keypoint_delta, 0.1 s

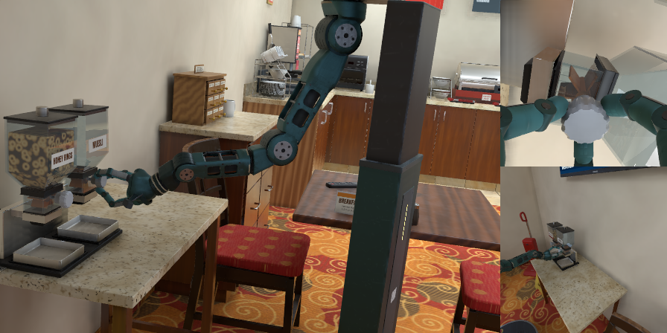R -376 412 1475, -97 -1 22, 7 -97 25, 34, tips 0 -24 150, 23 13 151, -23 13 151. Base. Camera 585, 2 22 97, 100 -8 0

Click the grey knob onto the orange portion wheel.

R503503499501485504499514496t500529484i462480472m539480471 B501500500
